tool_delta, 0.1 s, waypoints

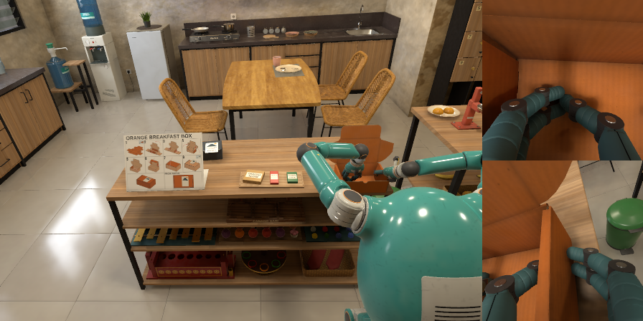R 660 979 1317, -18 66 73, 95 31 -5, 15, tips 0 -17 144, 12 13 144, -12 17 145. L 508 992 1312, 2 94 34, 100 0 -6, 0, tips 0 5 145, 12 -6 146, -12 -2 144. Base. Camera 1813, -3 54 84, 100 6 0

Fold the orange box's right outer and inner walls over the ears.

R501501501500500500485t500514494i500495499m500489497 L496501507500499500500t500499499i500501500m500500502 B500500500
